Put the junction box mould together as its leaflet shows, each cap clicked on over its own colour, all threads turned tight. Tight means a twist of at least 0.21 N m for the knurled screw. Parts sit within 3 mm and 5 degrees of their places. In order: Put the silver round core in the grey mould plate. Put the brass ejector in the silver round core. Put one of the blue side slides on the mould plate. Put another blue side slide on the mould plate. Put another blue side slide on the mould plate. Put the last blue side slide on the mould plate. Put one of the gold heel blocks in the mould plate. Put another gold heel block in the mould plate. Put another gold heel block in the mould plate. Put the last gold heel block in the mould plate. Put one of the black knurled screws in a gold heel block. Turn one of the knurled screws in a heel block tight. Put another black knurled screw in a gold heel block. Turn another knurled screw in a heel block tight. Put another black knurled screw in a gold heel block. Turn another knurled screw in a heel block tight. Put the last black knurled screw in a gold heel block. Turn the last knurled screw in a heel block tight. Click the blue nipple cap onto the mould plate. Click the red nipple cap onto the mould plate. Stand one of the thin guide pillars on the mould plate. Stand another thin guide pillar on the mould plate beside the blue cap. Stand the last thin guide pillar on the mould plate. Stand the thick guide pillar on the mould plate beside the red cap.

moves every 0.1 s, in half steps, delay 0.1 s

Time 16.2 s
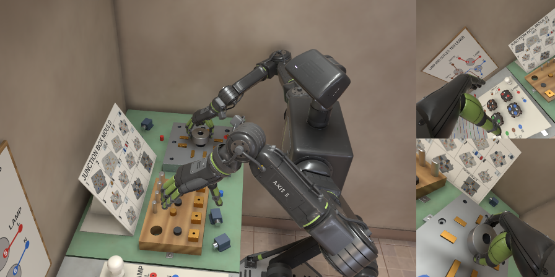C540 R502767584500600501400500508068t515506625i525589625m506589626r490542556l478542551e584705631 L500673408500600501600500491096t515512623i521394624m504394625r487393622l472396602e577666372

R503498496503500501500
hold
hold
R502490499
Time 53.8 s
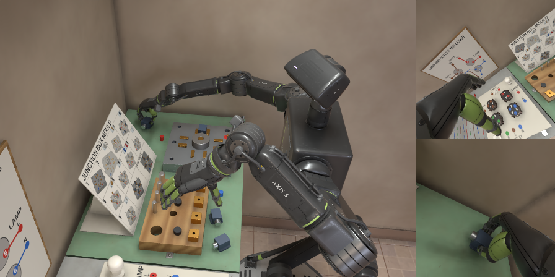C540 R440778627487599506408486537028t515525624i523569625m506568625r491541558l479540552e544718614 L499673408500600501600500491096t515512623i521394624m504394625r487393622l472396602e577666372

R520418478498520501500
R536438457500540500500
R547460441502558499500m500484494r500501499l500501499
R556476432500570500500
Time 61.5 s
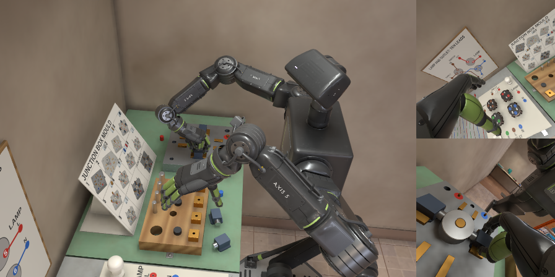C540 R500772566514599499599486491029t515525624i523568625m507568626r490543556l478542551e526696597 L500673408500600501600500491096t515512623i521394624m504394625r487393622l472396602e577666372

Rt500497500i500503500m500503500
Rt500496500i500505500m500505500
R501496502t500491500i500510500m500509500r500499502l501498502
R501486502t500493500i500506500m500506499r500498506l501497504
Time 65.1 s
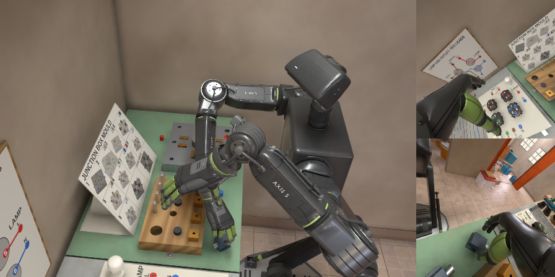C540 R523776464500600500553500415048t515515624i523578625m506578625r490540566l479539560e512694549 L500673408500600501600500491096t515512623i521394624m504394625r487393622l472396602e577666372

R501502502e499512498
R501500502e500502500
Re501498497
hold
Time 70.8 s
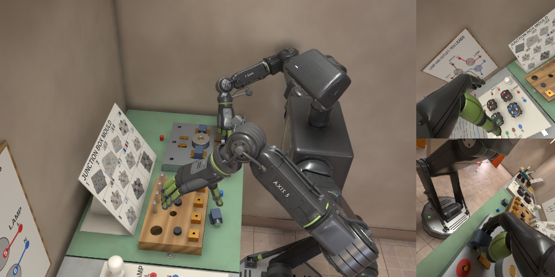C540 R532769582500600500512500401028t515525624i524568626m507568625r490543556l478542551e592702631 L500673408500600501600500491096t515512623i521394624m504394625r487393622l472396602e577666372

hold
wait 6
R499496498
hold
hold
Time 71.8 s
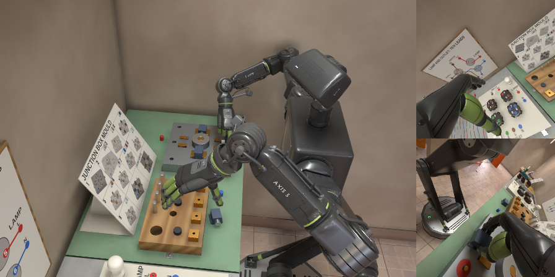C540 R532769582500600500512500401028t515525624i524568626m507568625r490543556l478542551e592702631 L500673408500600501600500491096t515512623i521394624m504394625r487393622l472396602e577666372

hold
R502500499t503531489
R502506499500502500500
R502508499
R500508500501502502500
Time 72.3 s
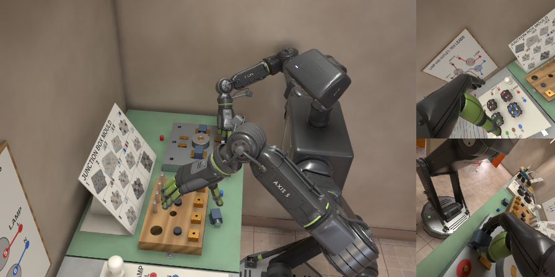C540 R532771582500600500511500401028t515525624i524568626m507568625r490543556l478542551e591702631 L500673408500600501600500491096t515512623i521394624m504394625r487393622l472396602e577666372

R499508498
R501506497
R497502499
R496502500
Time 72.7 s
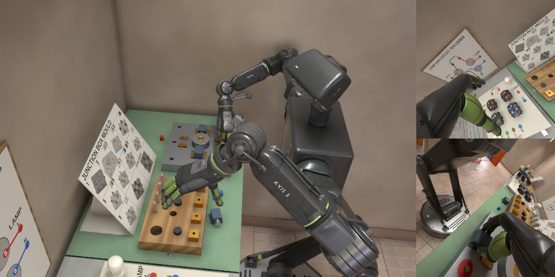C540 R532772581499600500510500401028t515525624i524568626m507568625r490543556l478542551e591702631 L500673408500600501600500491096t515512623i521394624m504394625r487393622l472396602e577666372

R492502502
R490502503
R492502507
R496502509
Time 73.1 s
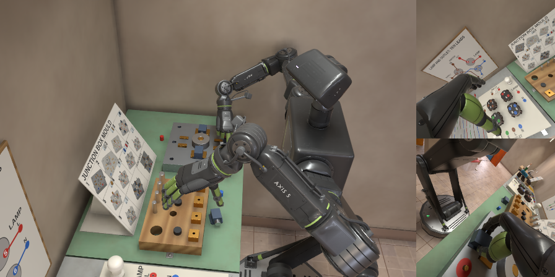C540 R531772582500600500510500401028t515525624i524568626m507568625r490543556l478542551e590702631 L500673408500600501600500491096t515512623i521394624m504394625r487393622l472396602e577666372

R496502509500506500500
R496502505500512500500
R496502500500514500500
R492502498500516500500
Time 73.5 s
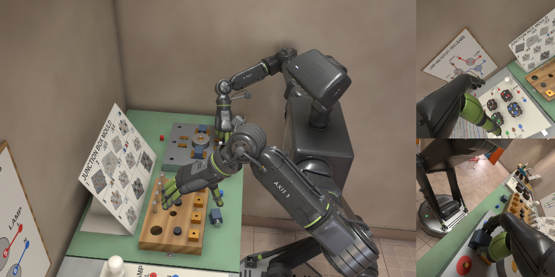C540 R530772582500600500505500400028t515525624i524568626m507568625r490543556l478542551e591702631 L500673408500600501600500491096t515512623i521394624m504394625r487393622l472396602e577666372

R491502496500516500500
R488500495500516500500
R489500497500514500500
R487502498501512502500
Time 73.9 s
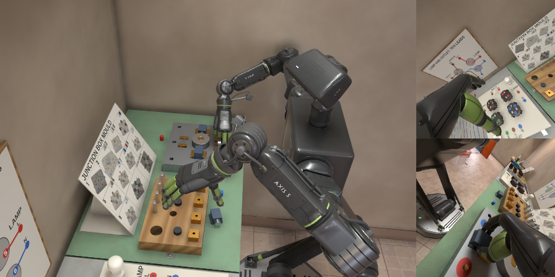C540 R528772582500600500494500400028t515525624i524568625m507568625r490543556l478542551e592702631 L500673408500600501600500491096t515512623i521394624m504394625r487393622l472396602e577666372

hold
hold
hold
R484500500
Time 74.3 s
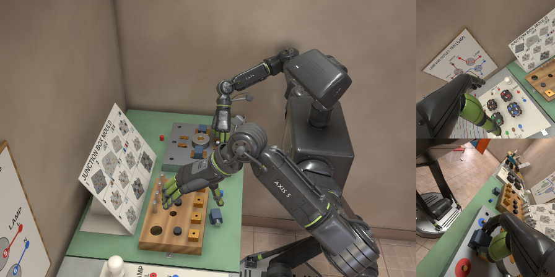C540 R527772582500600501490501401028t515525624i524568625m507568625r490543556l478542551e592702631 L500673408500600501600500491096t515512623i521394624m504394625r487393622l472396602e577666372

R473498501
R469498502
R470496501
R478496501
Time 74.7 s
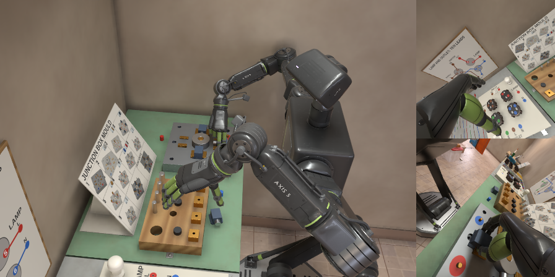C540 R523772582500600501490501401028t515525624i525568626m507568625r490543556l478542551e587701631 L500673408500600501600500491096t515512623i521394624m504394625r487393622l472396602e577666372

R486498499
hold
hold
hold
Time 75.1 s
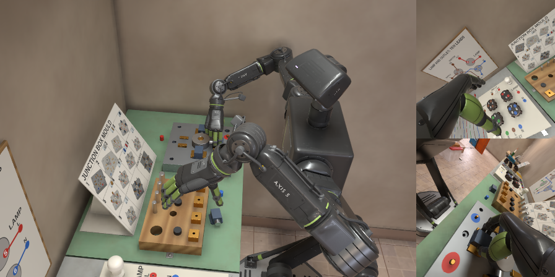C540 R520772582500600500490500401028t515525624i525567625m507568625r490543556l478542551e585701631 L500673408500600501600500491096t515512623i521394624m504394625r487393622l472396602e577666372

hold
Rt502524492i498488496m499489496
Rt500509498i499496499m500496499
Rt500499500i500501500m500501500
Rt500497500i500503500m500503500
Rt500496500i500505500m500505500
R500496500t500492499i500510500m500510500r500498504l500499504
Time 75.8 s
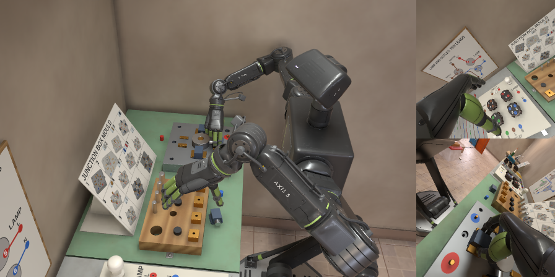C540 R520772582499600501490500401035t515520625i524571625m507571625r490543556l478542551e585701631 L500673408500600501600500491096t515512623i521394624m504394625r487393622l472396602e577666372

R501486502i500507500m500507500l500499503
R503474501t500497500i499504500r500498507l501498506
R502468499t500501500i499500500r500500504l500499503
R500470500r500500504l500500503
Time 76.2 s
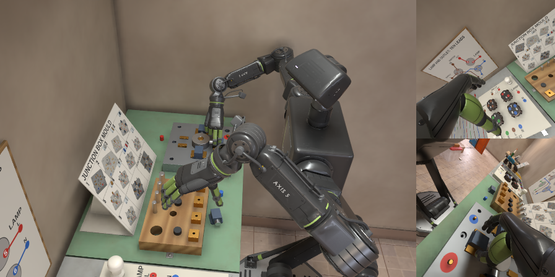C540 R520768582499600501490500401048t515515624i524578625m507578625r490541563l478539556e586701631 L500673408500600501600500491096t515512623i521394624m504394625r487393622l472396602e577666372

R500482500l500500502
Rr500500502
hold
Rr500499501l501500501
R501496497r500499501
R501484486500492500500t500506500i500497500m499497500
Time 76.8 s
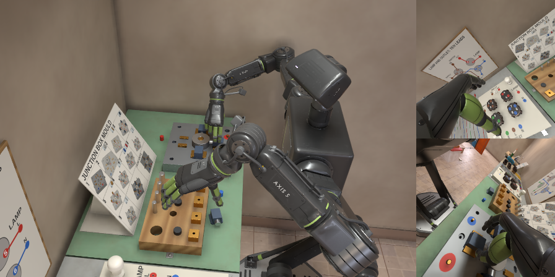C540 R520765582499600501490500401046t515516624i524577625m507578625r490540565l479539559e587701631 L500673408500600501600500491096t515512623i521394624m504394625r487393622l472396602e577666372

R502474467500480500500t500500501i500499500m499500500
R500478436500462500500t500508499i500496499m500496499r500500499
R498490407499446498500t500499500i500501500m501500500r500500501
R498496386499436498500i500501500
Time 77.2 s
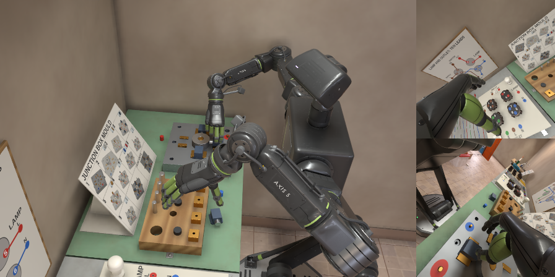C540 R520761572499600500510500401039t515521624i523574625m506575625r490540566l479539559e574699630 L500673408500600501600500491096t515512623i521394624m504394625r487393622l472396602e577666372

R499496376500430500500m500501501e360482450
R500496374500428500500e353482431
R500498374500428500500r500500499e357484413
R500502374500428500500
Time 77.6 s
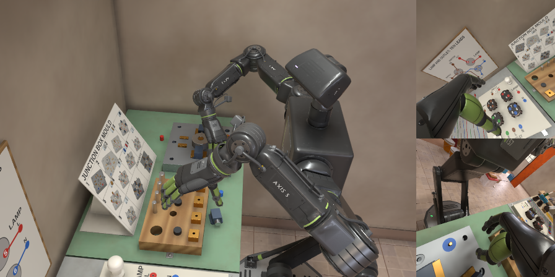C540 R519761546500600500559500419043t515518624i524576625m507576626r490540567l479540559e543695616 L500673408500600501600500491096t515512623i521394624m504394625r487393622l472396602e577666372

R501504375500426500500
R501508375498426501500
R503512374498428501500
R503512374500428500500
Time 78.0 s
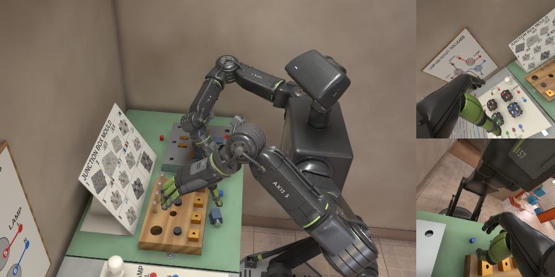C540 R519762522500600500590500456043t515518624i524576625m506576626r490540566l479540559e524696594 L500673408500600501600500491096t515512623i521394624m504394625r487393622l472396602e577666372

R501512380500430500500
R501518396498440501500
R502526418499452503500
R504536454499472503500e497544426
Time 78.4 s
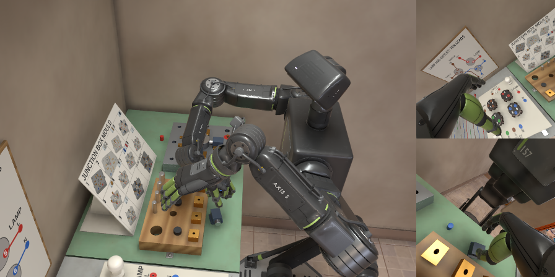C540 R518767494500600500600500509043t515518624i524576625m506576626r490540566l479540559e511701554 L500673407500600501600500491096t515512623i521394624m504394625r487393622l472396602e577666372

R502542483498488501500e503558473
R500536500e504548495
R501524502e503532494
R501514502e503524498
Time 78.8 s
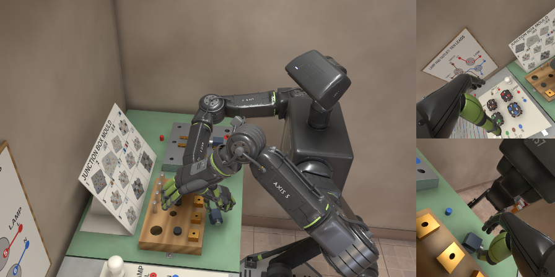C540 R518774490500600500598500518043t515518624i524576625m506576626r490540566l479540559e512710551 L500673408500600501600500491096t515512623i521394624m504394625r487393622l472396602e577666372

R503508501e503520496
Re502512499
hold
hold
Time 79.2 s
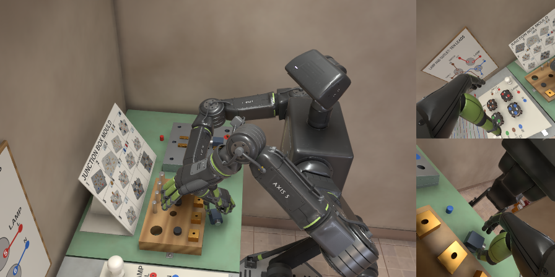C540 R518777489500600500598500518043t515518624i524576625m506576626r490540566l479540559e513714551 L500673408500600501600500491096t515512623i521394624m504394625r487393622l472396602e577666372

hold
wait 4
R502498503
hold
R504498503
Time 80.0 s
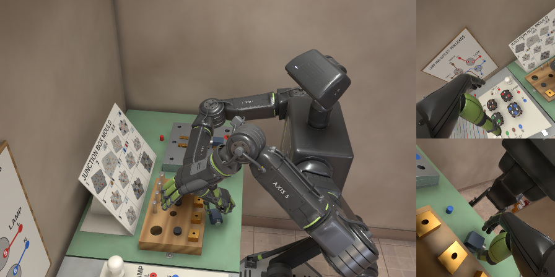C540 R518777490500600500598500518043t515518624i524576625m506576626r490540566l479540559e513714551 L500673408500600501600500491096t515512623i521394624m504394625r487393622l472396602e577666372

R504498503
hold
R501502502
R503512501e504520500
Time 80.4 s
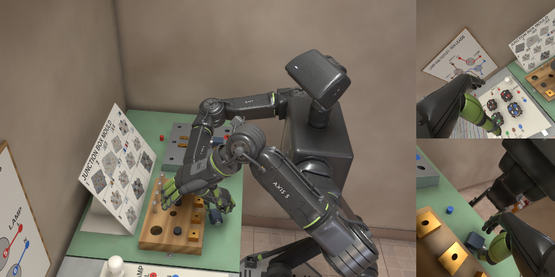C540 R518777490500600500598500518043t515518624i524576625m506576626r490540566l479540559e513714551 L500673408500600501600500491096t515512623i521394624m504394625r487393622l472396602e577666372

R504522503500502500500e507540496
R502528503e511546499
R501528502e511542496
R503518501
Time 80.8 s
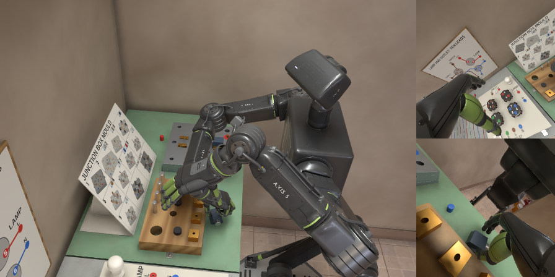C540 R519782490500600500599500517041t515519624i524576625m506576626r490540566l479540559e514723551 L500673408500600501600500491096t515512623i521394624m504394625r487393622l472396602e577665372

hold
Rt501497500
Rt501496500
Rt501498500i500495500m500493499
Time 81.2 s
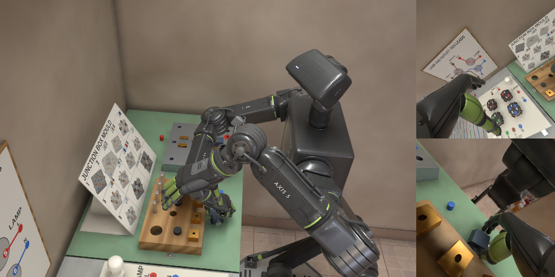C540 R519783490499600500598500517040t514521624i524576625m506576626r490540566l479540559e515724551 L500673408500600501600500491096t515512623i521394624m504394625r487393622l472396602e577666372

Rt501499500i500488500m500487499
Ri500488500m500488500
Rt501500500i500498500m500499500
Rt501512498i499500499m499499498r500500499l500500499
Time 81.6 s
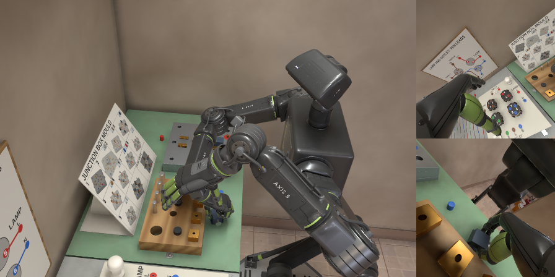C540 R519783490500600500598500517031t514520624i524566626m507566626r490540566l479540559e515724551 L500673408500600501600500491096t515512623i521394624m504394625r487393622l472396602e577666372

Rt503524494i499494497m499493495r500500497l500500497
Rt504530491i499488496m499487494
Rr500500497l501500498
Rt503521494i499489497m500488496r500500497l501501498
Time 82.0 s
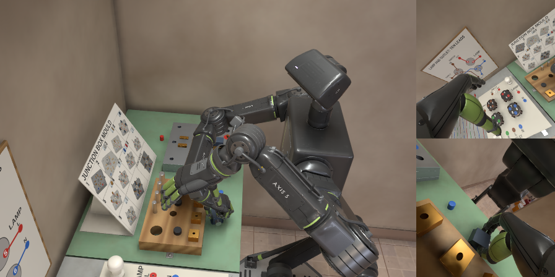C540 R518784490500600500599500517028t514525623i524568625m506568624r490540563l479540557e515724551 L499673408500600501600500491096t515512623i521394624m504394625r487393622l472396602e577666372

Rt503522494l501501498
Rt503525492i498487496m500486495r500500497l500500498
R502496503t503529491i498486496m499485495l500500498
R502478503r500501497l500500498
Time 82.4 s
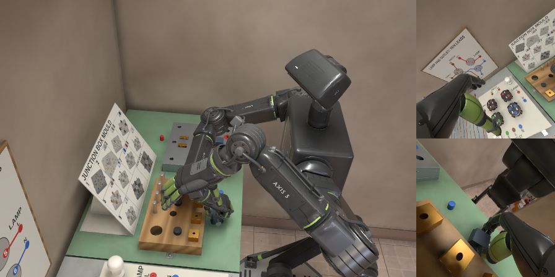C540 R519784490500600500599500517028t514524624i523567625m507568625r490540560l479540554e515724551 L500673408500600501600500491096t515512623i521394624m504394625r487393622l472396602e577666372

R503454501t503521494i499490497m499488496l500501498
R503428501t503522493i499489497
R502412503500498500500t503525492i499487496m500486494r499501499l500501499
R497408515500494500500t502529491i498485496m500485494l500501499e487436505
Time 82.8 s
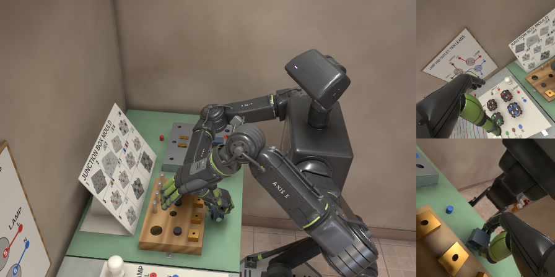C540 R519775490500600500599500517028t515524624i524568625m506568625r490541557l479541552e514720552 L500673408500600501600500491096t515512623i521394624m504394625r487393622l472396602e577666372

R489416534500486500500r500501499e488420516
R472446569500472500500i498486496r500501499e494418533
R456474598502458499500t503529490e500426541 Le499504498
R449488614502450499500e506428547
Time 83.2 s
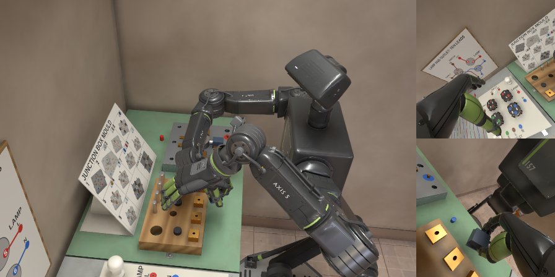C540 R515760497500600500596501529028t514524624i523568625m507568625r490542556l478542551e512704557 L500673408500600501600500491096t515512623i521394624m504394625r487393622l472396602e577665372

R450490615502450499500e510434547
R450488615501450502500e514436545
R450490615501450502500e518440545
R448490616503448501500e522430536
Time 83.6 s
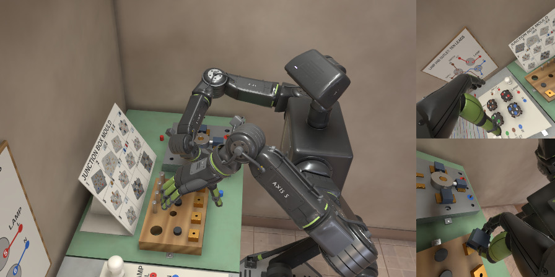C540 R503758525500600499576501565028t515525624i523568625m507568625r490542556l478542551e515687571 L500673408500600501600500491096t515512623i521394624m504394625r487393622l472396602e577666372

R448492616502448499500e525436536
R447492614501450502500e526460547
R448496616501450502500e528482558
R448498616503448501500e531490563
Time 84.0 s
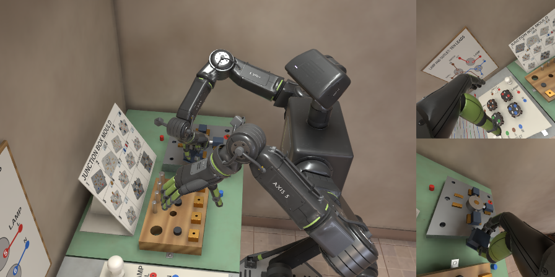C540 R492757549500600499547501588028t515525624i523568625m507568625r490542556l478542551e521678582 L500673408500600501600500491096t515512623i521394624m504394625r487393622l472396602e577666372

R448498616501448502500e534500568
R448498616501448502500
R449498614501450502500
R455506599501456502500e535522558
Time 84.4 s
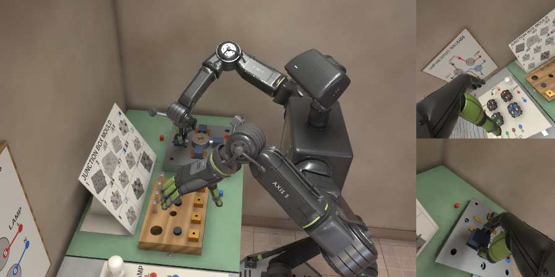C540 R481758574501600499511501599028t515525624i523568625m507568625r490542556l478542551e529678597 L500673408500600501600500491096t515512623i521394624m504394625r487393622l472396602e577666371

R463518581502464503500e528536551
R477532549502478503500e513532527
R489538522502490503500
R497532504501496502500
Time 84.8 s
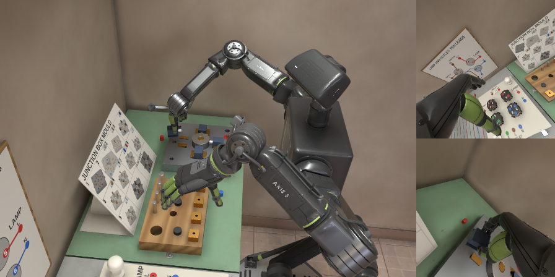C540 R474762588500600500490500600028t515525624i523568625m507568625r490542556l478542551e533683604 L500673408500600501600500491096t515512623i521394624m504394625r487393622l472396602e577666372

R499522498e494526501
R500512500t502529490r500501499e497522504
R503506501e500516504
R503500501
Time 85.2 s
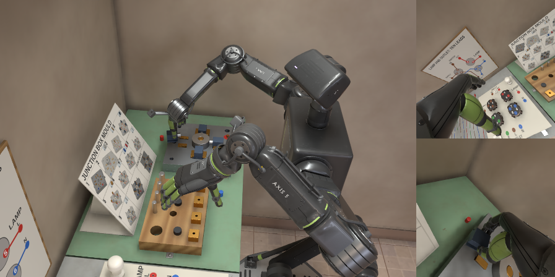C540 R474768588500600500488500599028t515525624i523568625m507568625r490542556l478542551e532688604 L500673408500600501600500491096t515512623i521394624m504394625r487393622l472396602e577666372

hold
hold
hold
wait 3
R502500499497502504500
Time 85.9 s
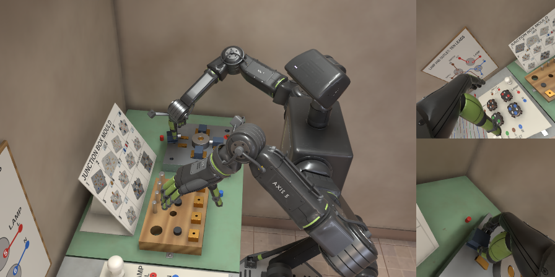C540 R474769588500600500488500599028t514525624i523568625m507568625r490543556l478542551e532689604 L500673408500600501600500491096t515512623i521394624m504394625r487393622l472396602e577666372

R502506499496502505500
R503510498496502505500
R503510498496502505500
R503508501497502504500
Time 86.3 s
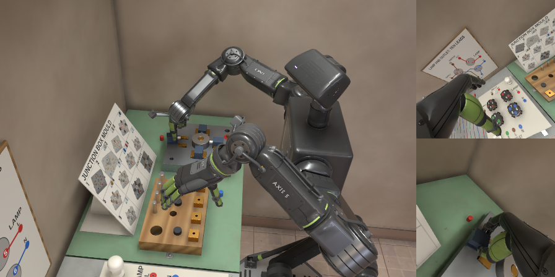C540 R474772587497600497490502599028t514525624i523568625m507568625r490543556l478542551e533690605 L500673408500600501600500491096t515512623i521394624m504394625r487393622l472396602e577666372

R503504501
R504502500
R509502500
R511502499
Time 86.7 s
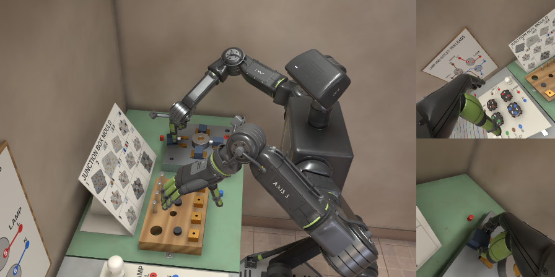C540 R474772587495600497490502600028t514525624i523568625m507568625r490543556l478542551e533691605 L500673408500600501600500491096t515512623i521394624m504394625r487393622l472396602e577666372

R512502498
R510502497
R508502493
R508502493500506500500
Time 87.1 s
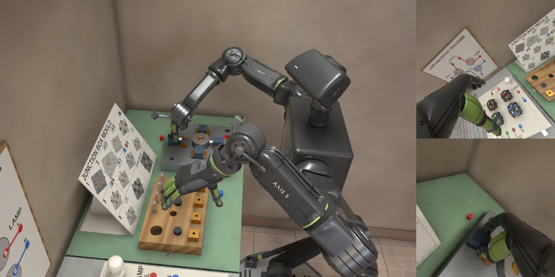C540 R475772586496600497491502600028t514525624i523568625m507568625r490543556l478542551e533691606 L500673408500600501600500491096t515512623i521394624m504394625r487393622l472396602e577666372

R508502498500512500500
R511502499499514498500
R513502502499516498500
R514502501498516501500
